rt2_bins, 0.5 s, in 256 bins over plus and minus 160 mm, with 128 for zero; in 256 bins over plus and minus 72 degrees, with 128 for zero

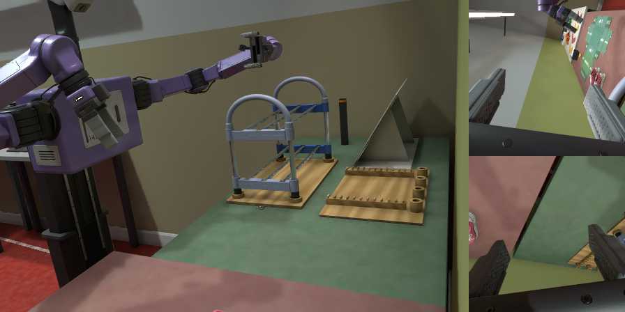R 421 -273 370, 32 22 -92, -56 83 0, 94. L 469 385 504, -1 -100 4, 0 -4 -100, 94. Base. Camera 1082 -940 543, -46 85 -27, 89 44 -12

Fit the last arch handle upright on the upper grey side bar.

0 128 128 128 128 128 128 0 128 128 128 128 128 128 0 128 128 128
